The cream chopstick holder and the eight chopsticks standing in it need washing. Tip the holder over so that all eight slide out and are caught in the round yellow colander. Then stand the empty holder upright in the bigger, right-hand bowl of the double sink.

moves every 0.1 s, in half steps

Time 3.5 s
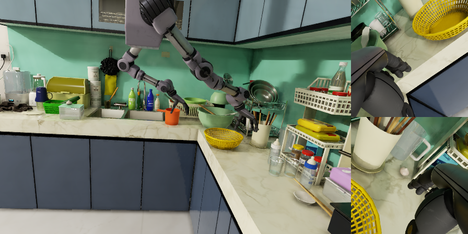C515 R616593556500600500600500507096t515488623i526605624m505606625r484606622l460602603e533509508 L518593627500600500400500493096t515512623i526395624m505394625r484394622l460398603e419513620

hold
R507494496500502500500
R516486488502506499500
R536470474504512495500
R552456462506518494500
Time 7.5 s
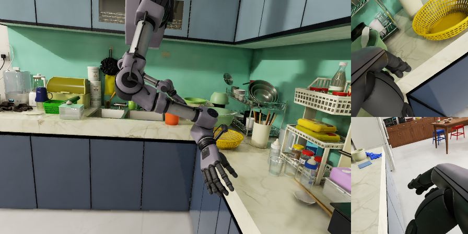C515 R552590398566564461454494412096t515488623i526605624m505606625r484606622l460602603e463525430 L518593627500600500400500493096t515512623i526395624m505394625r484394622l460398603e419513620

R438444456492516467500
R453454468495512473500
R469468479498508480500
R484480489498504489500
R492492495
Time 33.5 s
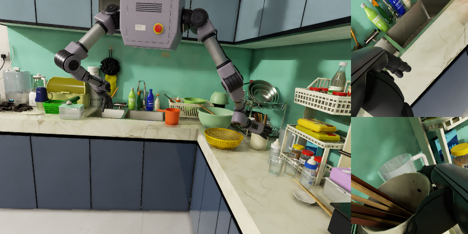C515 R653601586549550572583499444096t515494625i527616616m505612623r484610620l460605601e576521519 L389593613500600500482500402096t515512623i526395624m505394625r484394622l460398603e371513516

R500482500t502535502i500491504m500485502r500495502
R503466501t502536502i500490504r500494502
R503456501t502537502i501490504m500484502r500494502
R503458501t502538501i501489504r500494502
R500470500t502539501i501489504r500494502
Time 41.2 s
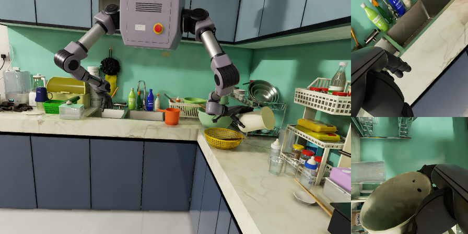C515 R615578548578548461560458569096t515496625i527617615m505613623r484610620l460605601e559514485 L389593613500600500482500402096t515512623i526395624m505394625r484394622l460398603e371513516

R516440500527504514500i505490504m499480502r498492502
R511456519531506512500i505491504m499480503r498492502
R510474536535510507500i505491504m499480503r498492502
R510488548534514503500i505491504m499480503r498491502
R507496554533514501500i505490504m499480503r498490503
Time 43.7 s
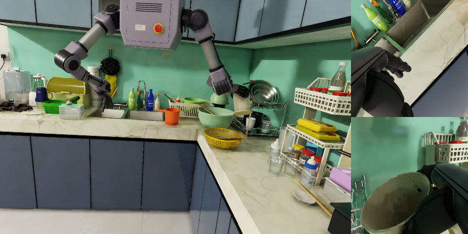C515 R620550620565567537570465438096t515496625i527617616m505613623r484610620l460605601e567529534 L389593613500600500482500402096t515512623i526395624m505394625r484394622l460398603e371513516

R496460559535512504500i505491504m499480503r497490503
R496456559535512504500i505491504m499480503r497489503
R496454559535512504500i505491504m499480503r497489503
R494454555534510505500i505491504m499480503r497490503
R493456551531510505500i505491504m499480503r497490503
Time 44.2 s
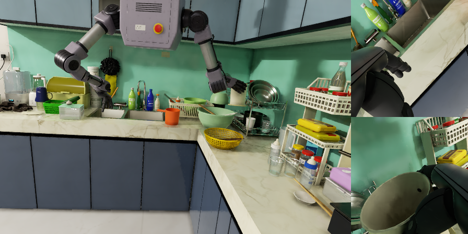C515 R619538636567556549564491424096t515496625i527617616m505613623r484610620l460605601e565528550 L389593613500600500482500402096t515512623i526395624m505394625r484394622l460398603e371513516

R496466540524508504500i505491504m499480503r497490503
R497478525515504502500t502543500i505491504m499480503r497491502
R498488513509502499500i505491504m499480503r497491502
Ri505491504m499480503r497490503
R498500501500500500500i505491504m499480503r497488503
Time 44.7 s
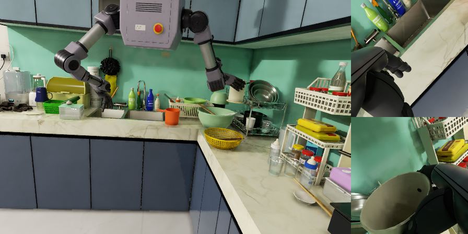C515 R619534641568551552561499421096t515496625i527617616m505613623r484610620l460605601e564527556 L389593613500600500482500402096t515512623i526395624m505394625r484394622l460398603e371513516

R500500500i505491504m499480503r497488503
Ri505491504m499480503r497489503
Ri505491504m499480503r497489503 B503505506
Ri505491504m499480503r497489503 B507513517
Ri505491504m498480503r497489503 B513524530
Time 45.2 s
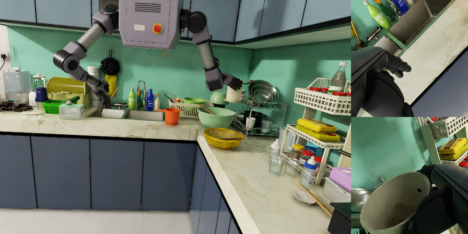C515 R613534648566551555564499423096t515496625i527617616m505613623r484610620l460605601e562527559 L384593613500600500485500401096t515512623i526395624m505394625r484394622l460398603e369513515

Ri505491504m498480503r497489503 B518535543
Ri505491504m498480503r497489503 B523544554
Ri505491504m498480503r497489503 B526550562
Ri505491504m498480503r497489503 B528556570
Ri505491504m498480503r497489503 B529561575
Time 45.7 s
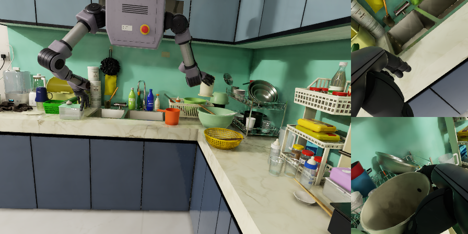C515 R562534692553551567579499439096t515496625i527617616m505613623r484610620l460605601e534527592 L346593609500600500506500400096t515512623i526395624m505394625r484394622l460398603e354513511

Ri505491504m498480503r497489503 B530563576
Ri505491504m498480503r497489503 B529561573
Ri506491504m498480503r497489503 B528558571
Ri506491504m498480503r497489503 B526552565
Ri506491504m498480503r497489503 B523545557
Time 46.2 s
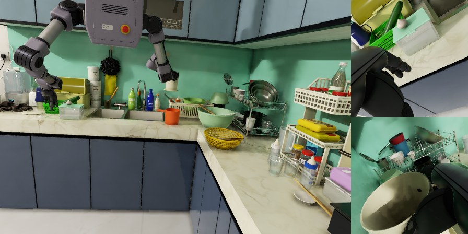C515 R491534728534552578592499460096t515496625i527617616m505613623r484610620l460605601e487527625 L303593593500600500532500405096t515512623i526395624m505394625r484394622l460398603e335513500

Ri506491504m498480503r497489503 B519537547
Ri506491504m498480503r497489503 B515529537
Ri506491504m498480503r497489503 B510519523
Ri506491504m498480503r497489503 B504508509
Ri506491504m498480503r497489503
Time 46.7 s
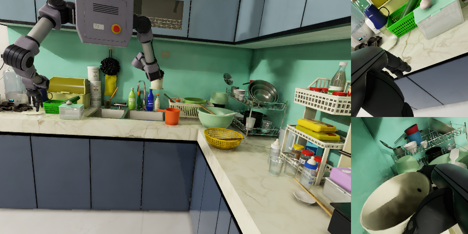C515 R463534736527552581595499469096t515496625i527617616m505613623r484610620l460605601e465527635 L288593584500600500540500408096t515512623i526395624m505394625r484394622l460398603e328513493

Ri506491504m498480503r497489503
Ri506490504m498480503r497489503
Ri506490504m498480503r497489503
Ri506491504m498480503r497489503
Ri506491504m498480503r497489503
Ri506491504m498480503r497489503
Ri506491504m498480503r497489503
Ri506491504m498480503r497489503
Ri506491504m498480503r497489503
R500502500i506491504m498480503r497489503 L500502500
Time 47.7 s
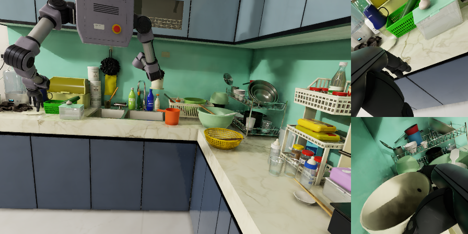C515 R463534736527552581595499469096t515496625i527617616m505613623r484610620l460605601e466527635 L289593584500600500540500408096t515512623i526395624m505394625r484394622l460398603e329513493

R500508500i506491504m498480503r497489503e500508500 L500508500e500508500
R500516500i506491504m498480503r497489503e500518500 L500516500e500518500
R500524500i506491504m498480503r497489503e500528500 L500526500e499526498
R500530500i506491504m498480503r497489503e500534500 L500532500e499534498
R500540500i506490504m498480503r497489503e500540500 L500542500e500542500
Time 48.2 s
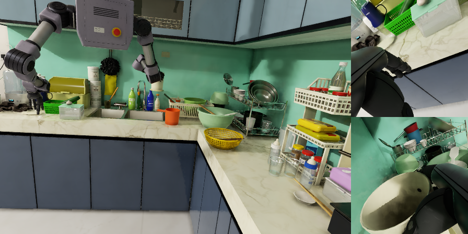C515 R463539736527552581595499469096t515496625i527617616m505613623r484610620l460605601e466532635 L289598584500600500540500408096t515512623i526395624m505394625r484394622l460398603e329518493

R500550500i506490504m498480503r497489503e499544498 L501550502e504548502
R500554500i506491504m498480503r497489503e498546497 L501554502e506550506
R500550500i506491504m498480503r497489503e499544498 L500550500e504548502
R500544500i506491504m498480503r497489503e500544500 L500544500e500544500
R500544500i506491504m498480503r497489503e500544500 L500544500e500544500
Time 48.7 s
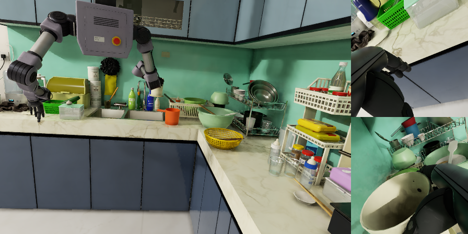C515 R463552736527552581595499469096t515496625i527617616m505613623r484610620l460605601e465544635 L289611584500600500540500408096t515512623i526395624m505394625r484394622l460398603e330531494

R500540500i506491504m498480503r497489503e500542500 L500542500e499542498
R500542500i506491504m498480503r497489503e500542500 L500544500e500542500
R500540500i506491504m498480503r497489503e500542500 L500542500e500542500
R500544500i506491504m498480503r497489503e500542500 L500544500e500544500
R500540500i506491504m498480503r497489503e500542500 L500540500e499540498
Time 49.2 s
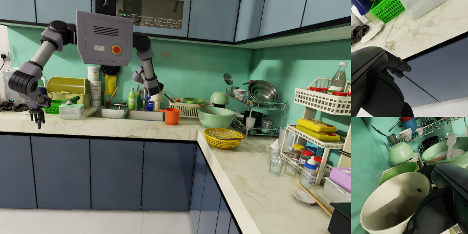C515 R463563736527552581595499469096t515496625i527617616m505613623r484610620l460605601e465555635 L289623584500600500540500408096t515512623i526395624m505394625r484394622l460398603e330542494

R500540500i506491504m498480503r497489503e500544500 L500542500e499542498
R500540500i506490504m498480502r497489503e500544500 L500542500e500544500
R500542500i506490504m498480502r497489503e500544500 L500544500e500544500
R500546500i506491504m498480503r497489503e500544500 L500546500e501544502
R500542500i506491504m498481503r497489503e500542500 L500542500e500542500
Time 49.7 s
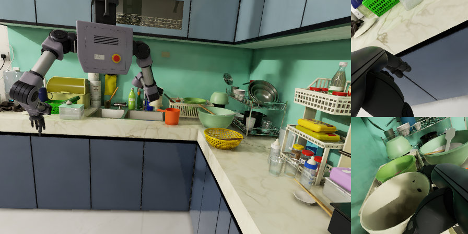C515 R463575736527552581595499469096t515496625i527617616m505613623r484610620l460605601e465566635 L289634584500600500540500408096t515512623i526395624m505394625r484394622l460398603e330553494

R500544500i506491504m498481503r497489503e500544500 L501544502e500544500
R500542500i506491504m498480503r497489503e500544500 L501544502e500544500
R500540500i506491504m498480503r497489503e501542502 L500540500e499542498
R500540500i506491504m498480503r497489503e501542502 L500540500e499540498
R500540500i506491504m498481502r497489503e501542502 L500540500e499542498
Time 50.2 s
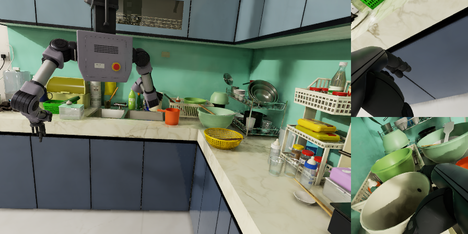C515 R463586736527552581595499469096t515496625i527617616m505613623r484610620l460605601e466578635 L289645584500600500540500408096t515512623i526395624m505394625r484394622l460398603e330564494

R500542500i506491504m498481502r497489503e500544500 L500544500e500544500
R501542502i506491504m498480503r497489503e500544500 L500544500e500544500
R500544500i506491504m498481503r497489503e500542500 L500544500e501544502
R500540500i506491504m498481503r497489503e500542500 L500540500e500542500
R500540500i506490504m498481503r497489503e500542500 L500542500e500542500
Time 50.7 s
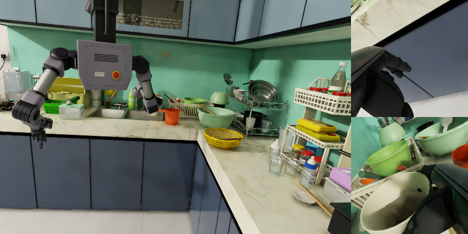C515 R463597736527552581595499469096t515496625i527617616m505613623r484610620l460605601e465589635 L289656584500600500540500408096t515512623i526395624m505394625r484394622l460398603e330576494

R500538500i506490504m498480503r497489503e501542502 L500540500e499542498
R500534500i506491504m498480503r497489503e501542502 L501534502e496538498
R500526500i506491504m498480503r497489503e502536503 L500526500e494532494
R500516500i506491504m498481503r497489503e501522502 L500518500e495520496
R500508500i506491504m498481502r497489503
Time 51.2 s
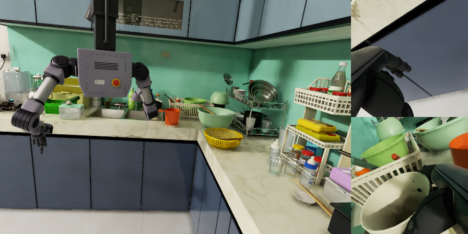C515 R463605736527552581595499469096t515496625i527617616m505613623r484610620l460605601e466599635 L289664584500600500540500408096t515512623i526395624m505394625r484394622l460398603e329584493

Ri506491504m498481503r497489503
Ri506491504m498480503r497489503
Ri506491504m498481503r497489503
Ri506491504m498481503r497489503
Ri506491504m498481503r497489503
R497508507t503543500i506491504m498481502r497489503
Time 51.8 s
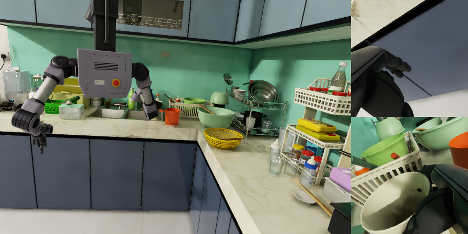C515 R463606736527552581595499469096t515496625i527617616m505613623r484610620l460605601e466599635 L289665584500600500540500408096t515512623i526395624m505394625r484394622l460398603e329585493

R491516512i506490504m498481502r497489503
R482532525i506490504m498481503r497489503
R475546536500498500500t502543500i506491504m498481503r497489503
R470558544501498502500i506491504m498481503r497489503
R471564545501498502500i506491504m498481503r497490503
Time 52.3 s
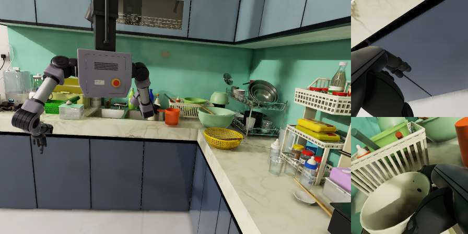C515 R458617744526552582595500470096t515496625i527617616m505613623r484610620l460605601e457599638 L289665584500600500540500408096t515512623i526395624m505394625r484394622l460398603e329585493

R476570545i506491504m498481503r497489503
R485574542500498500500i506491504m498481503r497490503
R495574538i506491504m498481503r497490503
R503574536i506490504m498481503r497490503
R504568530i506490504m498481503r497491503
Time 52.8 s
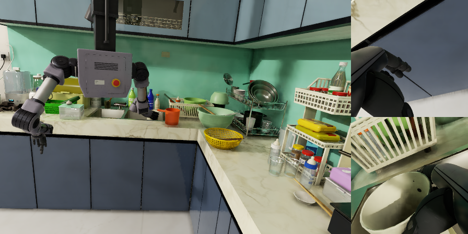C515 R456636755525551582596500471096t515496625i527617616m505613623r484610620l460605601e447594647 L289665584500600500540500408096t515512623i526395624m505394625r484394622l460398603e329585493

R502558520i506491504m498481503r497491502
R501544509i506491504m498481503r497491502
R501528502t501543500i506491504m498481503r497491502
R500512500i506490504m498481503r497488503
Ri506491504m498481503r497488503
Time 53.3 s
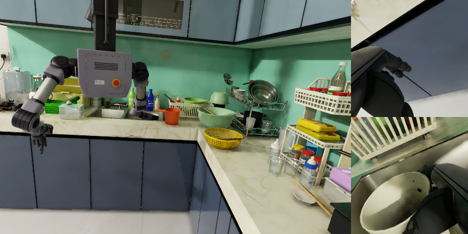C515 R456644757525551582596500471096t515496625i527617616m505613623r484610620l460605601e442589653 L289665584500600500540500408096t515512623i526395624m505394625r484394622l460398603e329585493

Ri506491504m498481502r497488503
Rt502543500i506491504m498481502r497488503
Ri506491504m498481503r497488503
R500504500i506491504m498481503r497488503
R501506502i506491504m498481503r497488503
R500508500i506491504m498481503r497488503
R500508500i506491504m498481503r497488503
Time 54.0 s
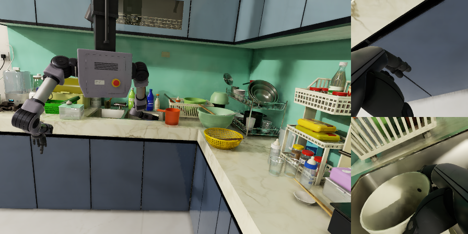C515 R456645757525551582596500471096t515496625i527617616m505613623r484610620l460605601e442588654 L289665584500600500540500408096t515512623i526395624m505394625r484394622l460398603e329585493

R500510500i506491504m498481503r497488503
R500508500i506490504m498481503r497488503
R500500500i506490504m498481503r497488503
Ri506491504m498481503r497488503
Ri506491504m498481503r497488503
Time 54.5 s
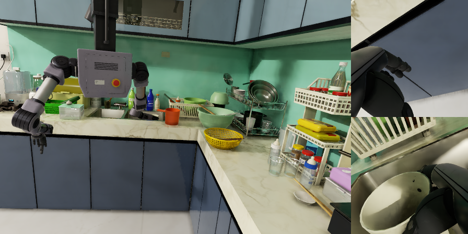C515 R456646757525551582596500471096t515496625i527617616m505613623r484610620l460605601e441588654 L289665584500600500540500408096t515512623i526395624m505394625r484394622l460398603e329585493

Ri506491504m498481502r497488503
Ri506491504m498481502r497488503
Ri506491504m498481503r497488503
Rt502540501i504491504m498482503r499490503
Rt501519503i503496502m499491502r499495502
Rt499500500i500500501m500500499r500501500
Rt500500499i500501500m500501500l500501500
Rt500500499i500500499m500501499r500501499l500501499
Ri500500499r500501499l500502499
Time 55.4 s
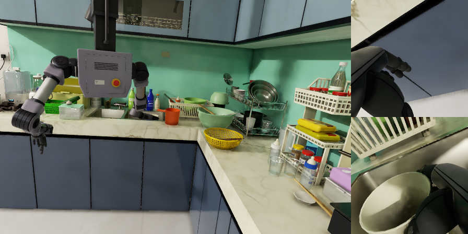C515 R456646757525551582596500471096t515493624i527619615m505615622r483611620l460604602e441588654 L289665584500600500540500408096t515512623i526395624m505394625r484394622l460398603e329585493

Rt500500499i500501498m500502498r500502498
Rt500494497i501507495m500505496r499506496l498508494
Rt500481492i501513490m500508493r499507494l498511491
Rt501478489i501510492m500510492r499511492
Rt501481488m500509492r499511491l498510490
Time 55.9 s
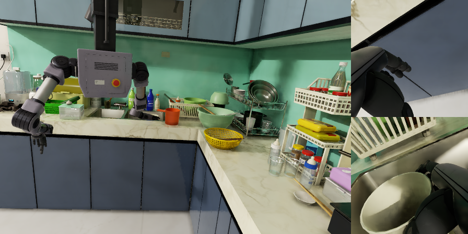C515 R456646757525551582596500471096t515476618i529631605m505625613r482622612l457615593e441588654 L289665584500600500540500408096t515512623i526395624m505394625r484394622l460398603e329585493

Rt500488491i500502499r499509493
Rt500492493l499505494
hold
hold
R501494497
R500486496
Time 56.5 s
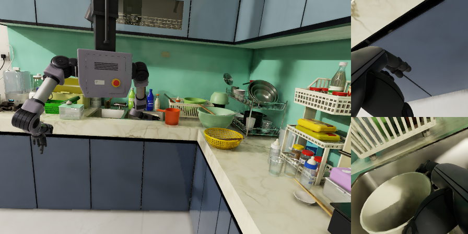C515 R456646757525551582596500471096t515465609i529632605m505628610r482628606l456619589e441588654 L289665584500600500540500408096t515512623i526395624m505394625r484394622l460398603e329585493

R499468491
R495448484i500499501
R494428478502500499500i500498502
R492414475502502496500i500497502
R494406471505504492500i500497503
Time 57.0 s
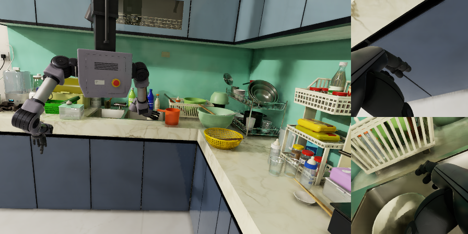C515 R455631752526551582596499471096t515465609i529630606m505629610r482629606l456619589e447595645 L289665584500600500540500408096t515512623i526395624m505394625r484394622l460398603e329585493

R495398468508504490500
R498404462509506488500i500498502
R500408458511508487500
R502428464510508489500
R501450474508508493500
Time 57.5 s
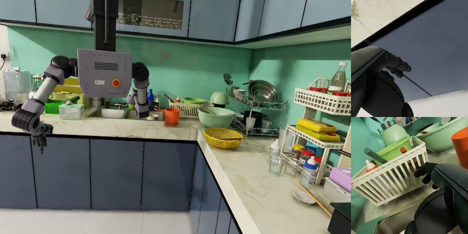C515 R455607742534543584594493466096t515465609i528627609m505629610r482629606l456619589e449600637 L289665584500600500540500408096t515512623i526395624m505394625r484394622l460398603e329585493

R502472485
R501488495503502498500
R502498499
hold
hold
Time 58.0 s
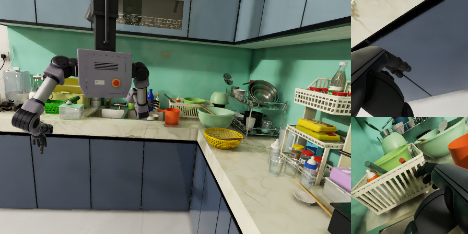C515 R455603740537540584593492463096t515465609i528627609m505629610r482629606l456619589e448600636 L289665584500600500540500408096t515512623i526395624m505394625r484394622l460398603e329585493

hold
hold
hold
hold
hold
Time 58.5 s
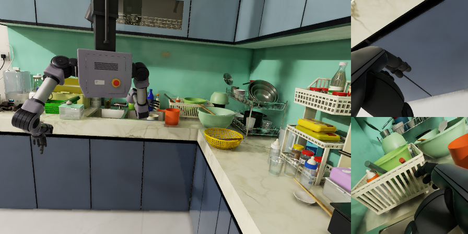C515 R455603740537540584593492463096t515465609i528627609m505629610r482629606l456619589e448600636 L289665584500600500540500408096t515512623i526395624m505394625r484394622l460398603e329585493

hold
hold
hold
hold
hold
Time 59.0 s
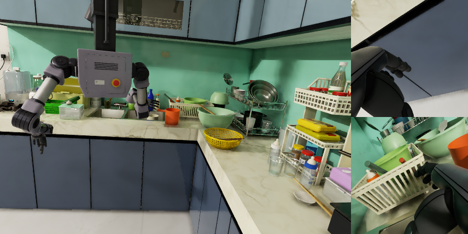C515 R455603740537540584593492463096t515465609i528627609m505629610r482629606l456619589e448600636 L289665584500600500540500408096t515512623i526395624m505394625r484394622l460398603e329585493

done
